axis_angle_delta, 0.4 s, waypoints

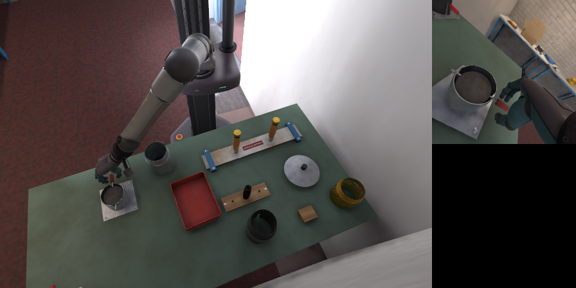R 448 -438 55, -1 -11 -99, 18 -98 11, 32, tips 15 23 125, 24 70 125, 6 70 125, -10 40 65, -22 40 58. Base. Camera 926 -69 987, -51 8 -86, 18 98 -2

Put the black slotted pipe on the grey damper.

position: 0.0 0.0 6.0; gripper: 3.2; thumb: 0.0 0.0 0.0; index: 0.0 0.0 0.1; middle: 0.0 0.0 0.0; ring: 0.0 0.0 0.0; little: 0.1 -0.1 0.2
